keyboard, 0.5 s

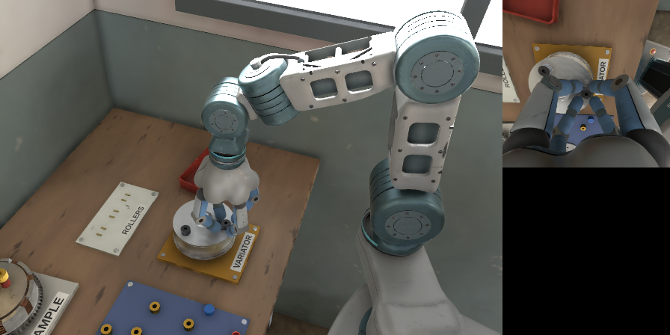R -12 675 561, 0 100 0, 50 0 -87, 23, tips 0 -21 158, 21 0 157, 0 21 158, -21 0 158. Camera 764, 4 69 72, 100 -5 0

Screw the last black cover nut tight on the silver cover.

> f2 e12 x23 thumb 0 9 -3 index -10 0 -4 middle 0 -11 -4 ring 13 0 -5
